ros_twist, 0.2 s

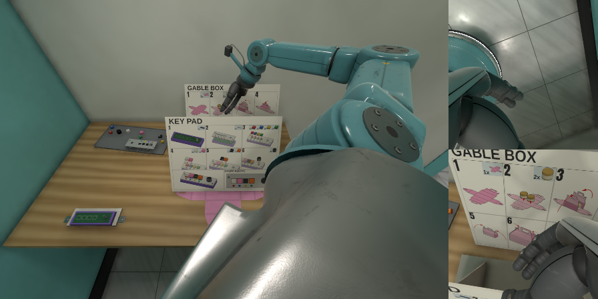R 377 -546 286, 28 67 -69, 24 -74 -63, 25, tips 15 27 124, 21 66 125, 4 67 126. L 220 240 -21, 80 -56 -24, 21 -11 97, 96, tips 15 12 123, 21 -106 124, 4 -106 125. Base. Head -58 48. Camera 77 -67 695, 36 -57 -74, -85 -53 0

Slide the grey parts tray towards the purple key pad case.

right_twist: {linear: {x: 0.022, y: -0.046, z: 0.087}, angular: {x: 0.00, y: 0.00, z: 0.00}}
right_gripper: {position: 0.025}
right_thumb: {thumb_x: 0.000, thumb_y: 0.000, thumb_z: 0.000}
right_index: {index_x: 0.000, index_y: 0.000, index_z: 0.000}
right_middle: {middle_x: 0.000, middle_y: 0.000, middle_z: 0.000}
left_twist: {linear: {x: 0.000, y: 0.000, z: 0.000}, angular: {x: 0.00, y: 0.00, z: 0.00}}
left_gripper: {position: 0.096}
left_thumb: {thumb_x: 0.000, thumb_y: 0.000, thumb_z: 0.000}
left_index: {index_x: 0.000, index_y: 0.000, index_z: 0.000}
left_middle: {middle_x: 0.000, middle_y: 0.000, middle_z: 0.000}
cmd_vel: {linear: {x: 0.000, y: 0.000}, angular: {z: 0.00}}
head: {pan: 0.00, tilt: 0.00}
